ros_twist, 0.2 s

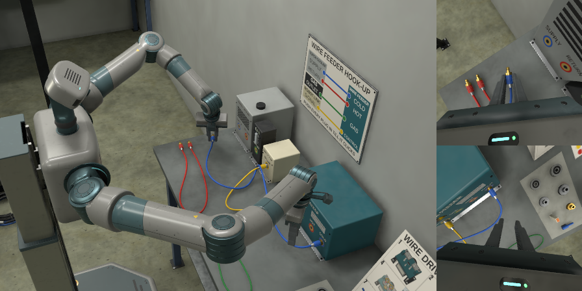R 660 -413 139, 0 0 -100, -67 -75 0, 32. L 640 267 55, 14 31 -94, 91 -42 0, 18. Base. Camera 51 -1278 1364, 29 72 -63, 93 -37 0

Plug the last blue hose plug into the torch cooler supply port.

right_twist: {linear: {x: 0.000, y: 0.000, z: 0.000}, angular: {x: 0.00, y: 0.00, z: 0.00}}
right_gripper: {position: 0.032}
left_twist: {linear: {x: 0.007, y: 0.014, z: 0.035}, angular: {x: -0.01, y: 0.00, z: -1.16}}
left_gripper: {position: 0.000}
cmd_vel: {linear: {x: 0.000, y: 0.000}, angular: {z: 0.00}}
